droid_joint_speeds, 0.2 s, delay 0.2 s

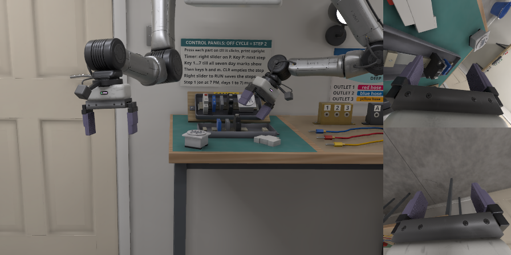R joints 18 -8 9 89 -5 -101 170, 515 -218 140, 8 9 -99, 5 -100 -9, 94. L joints -3 42 -112 123 -47 -64 -20, -40 73 103, 31 -49 -81, 58 -58 57, 94. Torso joints 761. Base. Camera 1403 165 377, -95 -20 -24, -21 98 2

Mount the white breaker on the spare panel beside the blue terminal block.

[0.00, 0.00, 0.00, 0.00, 0.00, 0.00, 0.00, 0.00, 0.22, -0.02, -0.18, -0.02, 0.01, -0.25, -1.03, 0.00, 0.000, 0.000, 0.000, 0.00]
